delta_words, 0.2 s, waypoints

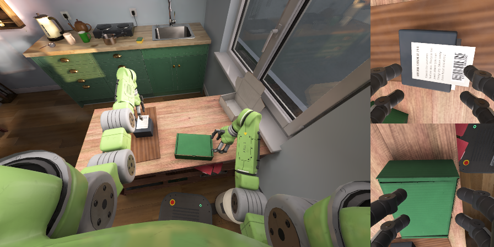R 175 643 304, -34 94 2, -5 0 -100, 60, tips 19 -38 146, 18 38 147, -18 38 147, -18 -38 146. L -299 636 511, 3 97 -23, -12 24 96, 74, tips 19 45 146, 18 -45 146, -18 -44 146, -18 45 147. Base. Camera 1576, 0 82 57, 100 0 0

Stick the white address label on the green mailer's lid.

R right 1 open 1t500500500i500500500m500500499r500500501 L right 0 open 1t500500500i500500500m500500500r500500500 B505501500
